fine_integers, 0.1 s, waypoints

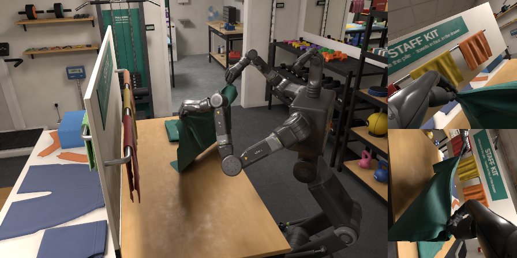R 560 -296 1193, 47 0 -88, 19 98 10, 0, tips 15 38 125, 21 51 126, 8 51 126, -12 47 122, -27 49 110. L 559 294 1194, 53 0 -85, -82 -26 -51, 0, tips 13 -48 124, 22 -57 127, 3 -46 125, -12 -47 122, -28 -49 110. Base. Camera -211 1521 1837, 45 -77 -44, -87 -49 -3
55983,-29648,119335,2882,26391,698,0,1537,3829,12492,2132,5092,12584,831,5070,12587,-1244,4729,12205,-2714,4903,10956,55869,29408,119405,-21692,16663,-6282,0,1338,-4800,12394,2210,-5713,12729,337,-4625,12500,-1243,-4697,12189,-2790,-4949,10954,0,0,0

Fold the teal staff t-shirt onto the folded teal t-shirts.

56029,-29720,119312,2880,26392,722,0,2182,8304,9764,1846,2517,11262,464,3744,11845,-1243,4772,12201,-2749,4945,10954,55918,29336,119413,-21690,16658,-6257,0,2128,-8946,9824,1885,-2697,11272,512,-3537,11843,-1243,-4691,12189,-2783,-4945,10954,-369,-2153,224
